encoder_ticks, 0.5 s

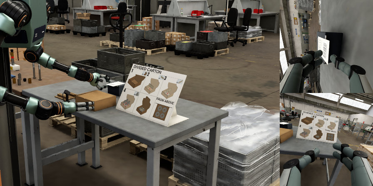R joints -34 20 103 128 -37 -43, 390 -187 988, 77 63 -11, 63 -74 25, 31, tips 0 -25 146, 12 24 147, -12 23 147. L joints -23 25 93 -52 -43 95, 420 532 913, 64 65 -41, -29 -29 -91, 17, tips 0 18 145, 12 -17 146, -12 -16 147. Torso joints 875. Base. Camera 619 -1902 1548, 1 96 -28, 100 -1 1
1662,2275,3218,3499,1633,1560,31,0,-25,146,12,24,147,-12,23,147,1784,2334,3105,1460,1560,3125,17,0,18,145,12,-17,146,-12,-16,147,875,0,0,2048

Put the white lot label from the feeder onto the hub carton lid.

1662,2276,3217,3500,1632,1559,31,0,-25,146,12,24,147,-12,23,147,1845,2338,3014,1449,1602,3143,14,0,16,145,12,-15,146,-12,-14,146,875,0,0,2048
